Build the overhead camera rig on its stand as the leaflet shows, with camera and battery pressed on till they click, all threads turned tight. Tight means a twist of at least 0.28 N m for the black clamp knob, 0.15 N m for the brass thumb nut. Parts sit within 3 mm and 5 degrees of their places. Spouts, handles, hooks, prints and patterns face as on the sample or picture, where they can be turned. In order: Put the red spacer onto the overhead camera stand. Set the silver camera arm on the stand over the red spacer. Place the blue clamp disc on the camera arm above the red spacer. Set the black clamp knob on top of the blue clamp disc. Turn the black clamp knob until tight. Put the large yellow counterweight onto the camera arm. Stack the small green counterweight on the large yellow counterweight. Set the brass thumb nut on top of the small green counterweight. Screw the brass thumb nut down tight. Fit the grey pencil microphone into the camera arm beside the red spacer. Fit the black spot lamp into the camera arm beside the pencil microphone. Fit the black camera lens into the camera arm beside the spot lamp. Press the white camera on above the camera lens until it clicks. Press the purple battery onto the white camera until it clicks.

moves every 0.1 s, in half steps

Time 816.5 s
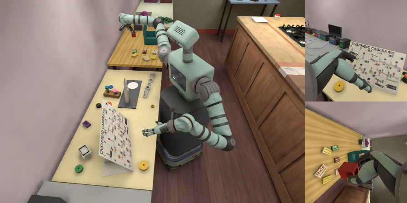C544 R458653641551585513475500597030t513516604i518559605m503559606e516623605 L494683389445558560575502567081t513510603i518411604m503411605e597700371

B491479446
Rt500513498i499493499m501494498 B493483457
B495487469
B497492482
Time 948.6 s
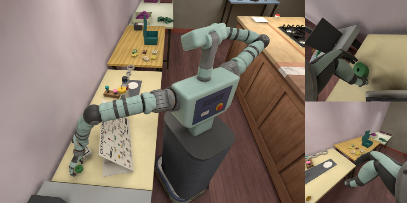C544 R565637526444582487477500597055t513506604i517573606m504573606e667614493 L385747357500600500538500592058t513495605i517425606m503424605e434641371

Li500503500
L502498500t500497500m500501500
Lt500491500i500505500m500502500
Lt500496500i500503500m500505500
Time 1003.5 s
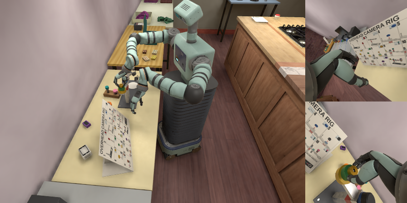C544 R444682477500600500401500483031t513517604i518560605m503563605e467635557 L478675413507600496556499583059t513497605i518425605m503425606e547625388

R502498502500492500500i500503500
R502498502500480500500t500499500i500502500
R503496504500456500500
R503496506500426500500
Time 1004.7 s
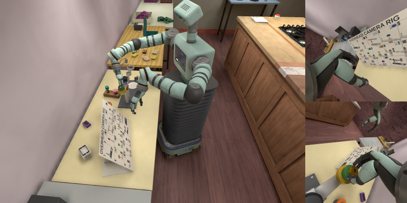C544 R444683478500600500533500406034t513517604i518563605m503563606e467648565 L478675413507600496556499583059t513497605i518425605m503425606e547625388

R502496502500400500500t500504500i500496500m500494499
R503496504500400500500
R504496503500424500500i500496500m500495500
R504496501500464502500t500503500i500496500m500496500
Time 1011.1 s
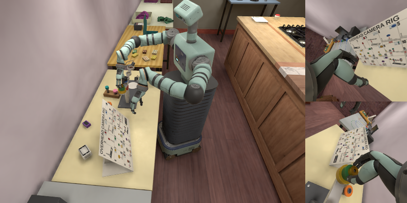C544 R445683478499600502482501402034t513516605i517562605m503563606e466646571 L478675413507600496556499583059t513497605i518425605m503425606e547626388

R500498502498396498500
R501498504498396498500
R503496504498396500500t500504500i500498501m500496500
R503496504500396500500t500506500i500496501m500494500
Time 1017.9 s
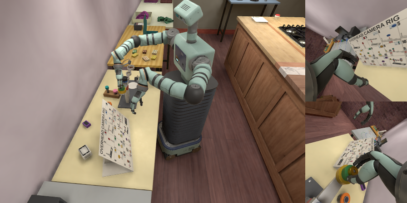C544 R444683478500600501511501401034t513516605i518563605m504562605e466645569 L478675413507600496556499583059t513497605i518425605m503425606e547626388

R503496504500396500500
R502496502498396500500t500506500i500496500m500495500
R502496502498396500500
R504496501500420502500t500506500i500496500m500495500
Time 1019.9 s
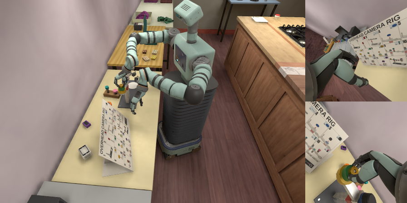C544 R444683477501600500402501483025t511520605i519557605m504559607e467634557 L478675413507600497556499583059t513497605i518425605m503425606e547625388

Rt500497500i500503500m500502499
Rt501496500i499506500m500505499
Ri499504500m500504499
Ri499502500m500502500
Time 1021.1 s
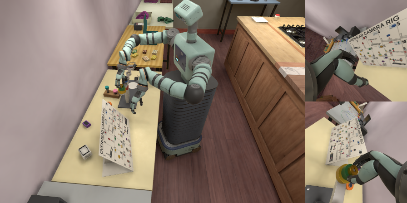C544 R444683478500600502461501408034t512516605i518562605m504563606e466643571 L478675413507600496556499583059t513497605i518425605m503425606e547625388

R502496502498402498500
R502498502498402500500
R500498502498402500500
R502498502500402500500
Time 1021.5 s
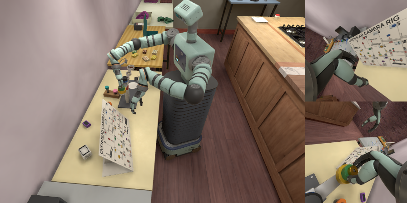C544 R444683478500600500533500406034t512516605i518562605m504563606e467648565 L478675413507600496556499583059t513497605i518425605m503425606e547625388

R504496501500400500500t500506500i500495500m500494500
R502496502500400500500
R504496501498424502500t500506500i500495500m500494500
R506496503500464502500t500505500i500494500m500494500
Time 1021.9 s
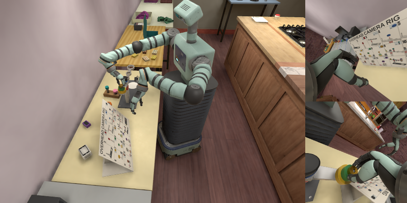C544 R444683478501600499582499443025t513519605i518557606m504557606e471644544 L478675413507600496556499583059t513497605i518425605m503425606e547625388

Rt500501500i500494500m500494500
Rt499502499i500499499m500498499
R501496504500524502500t501518495i499490497m500494497
R501498504500566502500t503534486i499481492m500490495
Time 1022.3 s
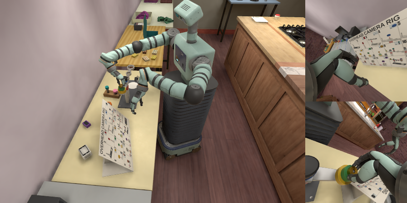C544 R444683478500600500574500433022t513520605i518555605m503555606e470645546 L478675413507600497556499583059t513497605i518425605m503425606e547625388

R501498504500596500500t505543478i499474488m501485493
R501496504500606500500t506541479
R500496502500608500500t509540479m501483492
R498496500498606500500
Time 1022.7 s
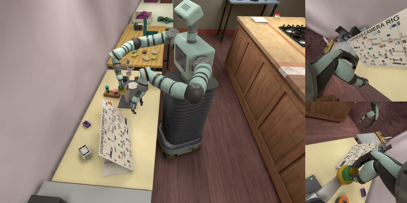C544 R445683478500600501505501400019t504523604i518553605m505557606e466648567 L478675413507600496556499583059t513497605i518425605m503425606e547626388

R496496503498606500500t515539479
R496496503498606500500
R495496505500608502500t521539479i499478490m499481492
R493496507500610502500
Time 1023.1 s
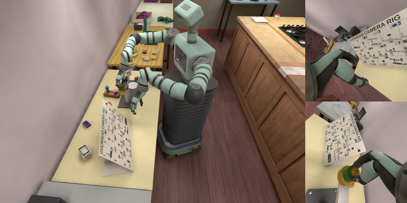C544 R445683476501600501433501426016t497525602i518550604m504557606e466639570 L478675413507600497556499583059t513497605i518425605m503425606e547626388

R491494509498586502500t527539479i498480490m499480491
R492494513500544502500t530539479
Rt531539478i498483491
R498494512500506502500
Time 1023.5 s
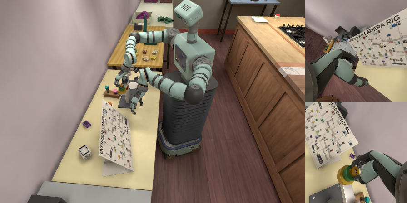C544 R445683477501600499415500447013t497528601i522548604m503558606e466636565 L478675413507600496556499583059t513497605i518425605m503425606e547625389

Rt529536479i495481489m501479490
hold
Rt517520494i496488495m500488496
Rt501501500i501500500m499500500
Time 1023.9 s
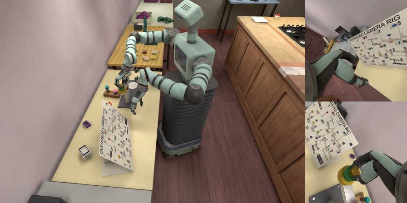C544 R445683476500600499415500447014t496527601i521549604m503559606e466636565 L478675413507600497556499583059t513497605i518425605m503425606e547625389

Rt501500500i501501500m500501500
R493494511t501499500i501502500m500501500
Rt502498500i500502500m500501500
Rt501497500i500502500m500501500
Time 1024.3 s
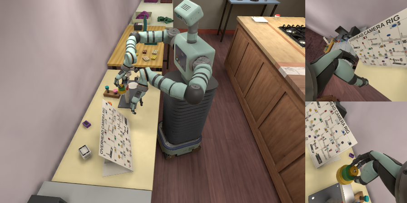C544 R444683477500600500415500448019t496526601i524553605m503561607e466635565 L478675413507600496556499583059t513497605i518425605m503425606e547625389

Rt506490502i498508500m500506499
Rt510486503i496515500m500510499
Rt512489503i493516500m500507499
Rt510494501i496509500m500502499
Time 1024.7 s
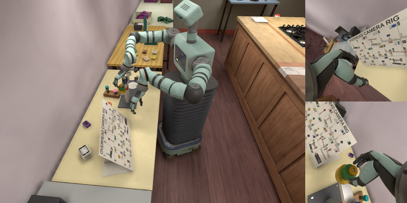C544 R444683478500600500414500448043t507513604i519568605m503569606e466635565 L478675413507600496556499583059t513497605i518425605m503425606e547625388

Rt507498501i498501501m501498500
Ri500497500
hold
Rt501500500m500499500
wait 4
R503498504
hold
hold
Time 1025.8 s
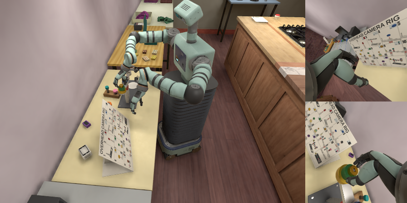C544 R444683478500600500414500448042t512512604i518566605m504567605e466635565 L478675413507600496556499583059t513497605i518425605m503425606e547625388

R501496504
hold
R502496502500498500500t500502500i500498500m500498500
R502498502500486500500t501505499i500497500m500498499
R502498502500470500500t500502500i500499500m500498500
R502498502502444500500t501506500i500496500m500497500
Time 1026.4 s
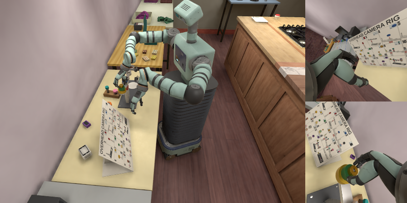C544 R444683477500600500421500439037t513515604i518564605m504565605e466636567 L478675413507600496556499583059t513497605i518425605m503425606e547625388

R503498504500418500500t500501500i500498500
R501496504498408500500t500504500i500496500m500495500
R501496504498414500500t500503500i500496500m500495500
R500496502498446500500m500495500
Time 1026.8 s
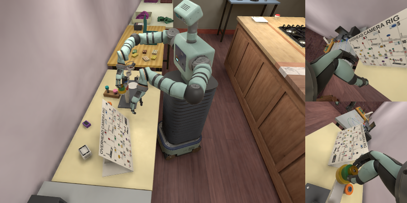C544 R444683478500600500473500404029t513518604i518560605m504560605e466642572 L478675413507600496556499583059t513497605i518425605m503425606e547625388

Rt500503500i500496500m500495500
R502498502500496500500t500503500i500501500m500495500
Rt500504500m500495500
Rt500507499i499495499m500498499
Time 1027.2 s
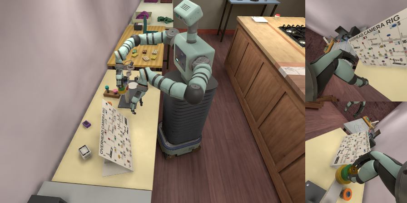C544 R444683477500600500481500402025t513520604i518560605m504557606e466643572 L478675413507600496556499583059t513497605i518425605m503425606e547625388

R503496504500506500500t502521493i499485496m500493496
R503498504500536500500t502524492i499483496m500491496
R502498502500560500500t503525490i499484495m500490496
R500496502500544500500t505526489i499483494m500489496
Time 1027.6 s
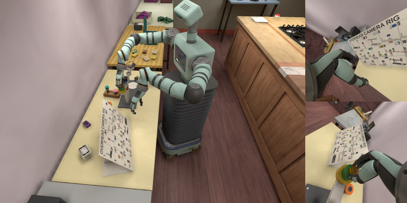C544 R444683477500600500459500409021t509523604i518556605m503557605e466640572 L478675413507600496556499583059t513497605i518425605m503425606e547625388

R500496502500518500500t508530487i499481493m501487495
Rt510533484i499479492m501486494
Rt512537481i499478491m501485494
R501496504500504500500
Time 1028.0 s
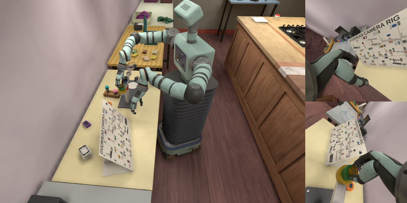C544 R444683477500600500452500412020t507523604i518555605m504557605e466639571 L478675413507600496556499583059t513497605i518425605m503425606e547626388

R501496504500524502500m499485493
R501496504500540500500t513536481i498478490m499484493
R501496504500530500500
R500496502500512500500
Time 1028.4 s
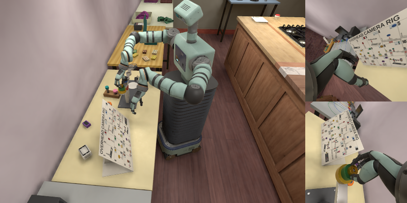C544 R444683478500600500435500424016t507525603i526552604m503555605e466637570 L478675413507600496556499583059t513497605i518425605m503425606e547625388

Rt515535481i490480491m501486494
hold
R504494499500502500500t515535480i489480490
R504496499500512500500t516535480i489479489
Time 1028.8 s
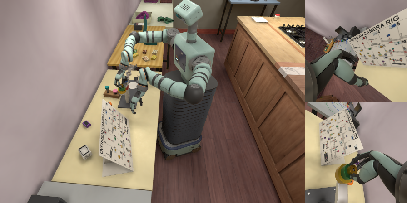C544 R444683478500600500434500425016t508525603i527552604m503555605e466637570 L478675414507600496556499583059t513497605i518425605m503425606e547625388

R504496499500520500500
R502496502500516500500
Ri497477489
R499496504
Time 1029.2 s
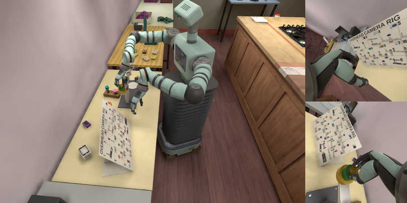C544 R444683477500600500428500431019t510524603i519555604m502556605e466636569 L478675413507600496556499583059t513497605i518425605m503425606e547625388

hold
R499496506500504500500t515537479i500477490
R499496506500514500500
R499496506500524500500i501478491
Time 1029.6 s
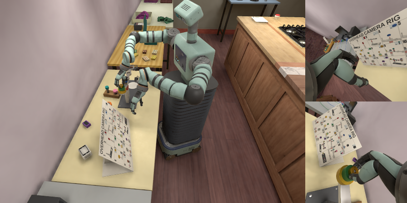C544 R444683477500600500426500433020t510523604i515556604m502556605e466636568 L478675413507600497556499583059t513497605i518425605m503425606e547625388

R499496506500520500500
hold
Rt511537479i496474488m501490495
Ri495473487m501491496
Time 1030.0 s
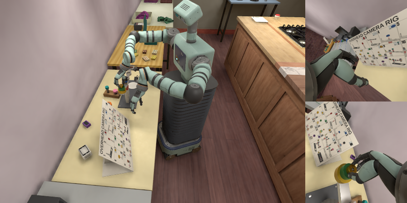C544 R443683478500600500420500440018t515523604i522556605m503552604e466635567 L477675414507600496556499583059t513497605i518425605m503425606e547625388

Rt508529487i495477490m501494497
Rt503511497i499492498m500498499
Rt501500500i502500500m500501500
Rt500499500i498502500
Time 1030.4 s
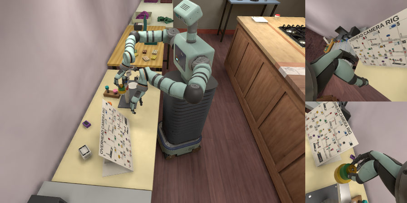C544 R443683478500600500420500440020t514522604i523557605m503553604e466635567 L477675414507600496556499583059t513497605i518425605m503425606e547625388

Rt501499500i500502500m500502500
Rt501499500i500503500m500502500
Rt501495499i500506500m500506500
Rt500490500i498510501m501513501
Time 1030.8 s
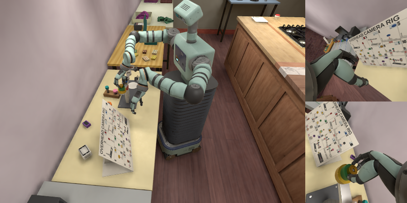C544 R444683478500600500420500440027t514519604i523561605m503556604e466635567 L478675413507600496556499583059t513497605i518425605m503425606e547625388

Rt499491500i497507500m501514500
Rt499495501i496503500m501508501
Ri497500500m500501501
Rt499501500
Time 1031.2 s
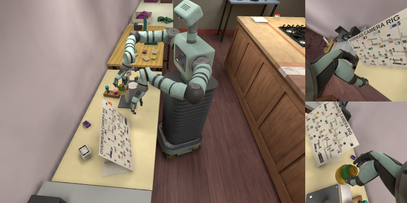C544 R444683477500600500420500440044t514511604i519567605m504568605e466635567 L478675413507600496556499583059t513497605i518425605m503425606e547625388

Rt499501500
Ri499500500m500499500
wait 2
R502474502t500496500i500504500m500505500
R505452507
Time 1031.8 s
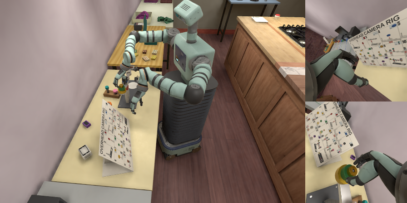C544 R444681477500600500420500440043t513511604i518568605m503567606e466634567 L478675413507600496556499583059t513497605i518425605m503425606e547626388

R514438528494506499500t500496500
R525428551487512496500
R533428570485516494500
R539434582483518492500
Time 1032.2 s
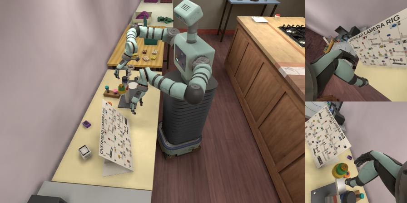C544 R448667487502600492416497446051t513508604i518571605m503571606e467625578 L478675413507600497556499583059t513497605i518425605m503425606e547625388

R541436585481518492500
R541436585481520492500
R541436583483520492500
R541436583483520492500
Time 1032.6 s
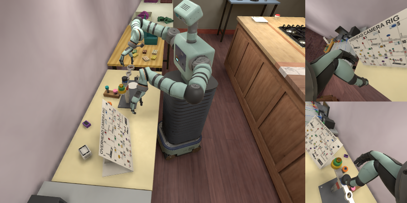C544 R457653505504597477409495460051t513508604i518571605m503571606e473617599 L478675413507600496556499583059t513497605i518425605m503425606e547626388

R541436583483520492500
R541436583481518490500
R541436583481518490500
R543438585483520492500
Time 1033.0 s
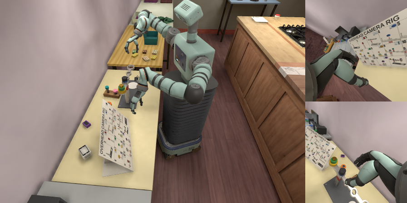C544 R466640522505593462404495474051t513508604i518571605m503571606e489611619 L478675413507600496556499583059t513497605i518425605m503425606e547626388

R543436583483520492500
R543436581481518492500
R541438581481518492500
R538440578483518492500
